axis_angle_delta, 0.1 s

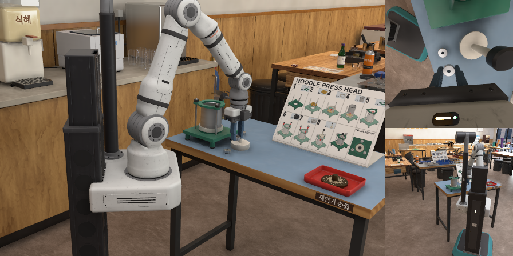R 410 189 79, 0 0 -100, 80 60 0, 29. Base. Camera 49 -1415 656, 11 94 -32, 99 -11 3

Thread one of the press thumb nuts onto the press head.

position: -1.7 2.4 4.7; rotation: 0.03 0.02 1.00 12.5; gripper: 0.0
base: 0.0 0.0 0.0
